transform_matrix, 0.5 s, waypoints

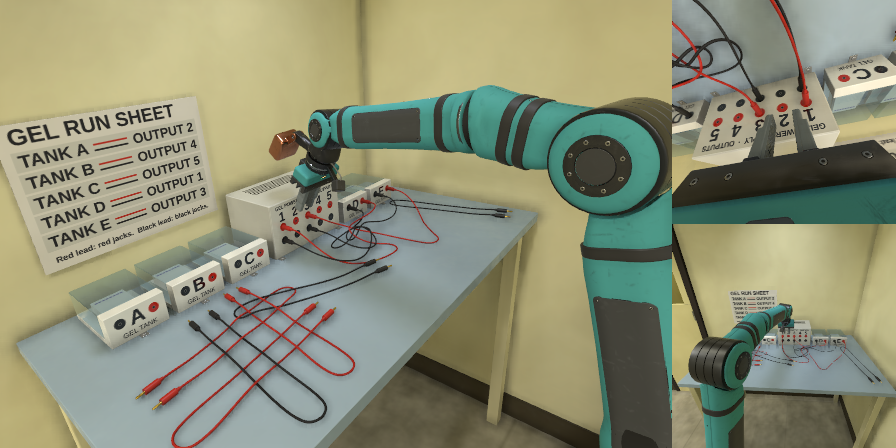R 813 -308 142, 48 -12 -87, 23 97 0, 25. Camera 259 506 505, 46 -80 -40, -88 -47 -7
matrix: -0.846 0.227 0.482 0.813 0.195 0.974 -0.115 -0.308 -0.496 -0.004 -0.869 0.142; gripper: 0.025

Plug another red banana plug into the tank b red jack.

matrix: -0.820 0.329 0.469 0.840 0.285 0.944 -0.165 -0.090 -0.497 -0.002 -0.868 0.096
